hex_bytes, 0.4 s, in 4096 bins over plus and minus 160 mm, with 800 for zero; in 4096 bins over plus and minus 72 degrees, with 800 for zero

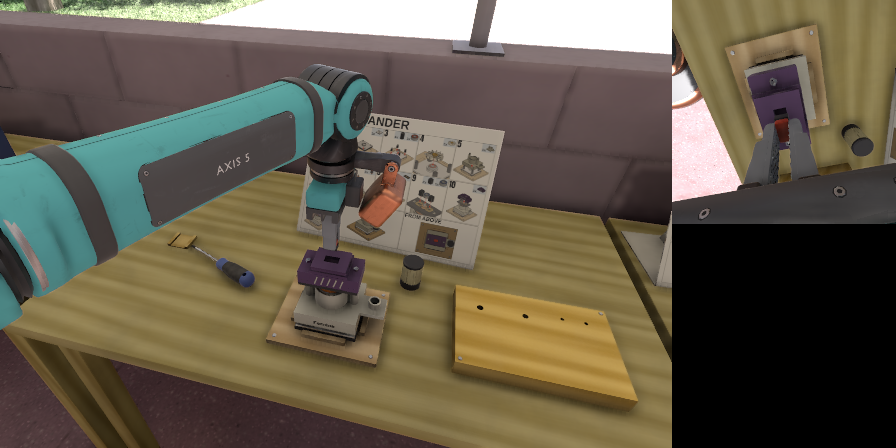R -3 400 491, 0 100 0, 24 0 97, 12. Camera 1434, 1 60 80, 100 -1 0

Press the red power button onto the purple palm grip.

80080184F800800800FEE
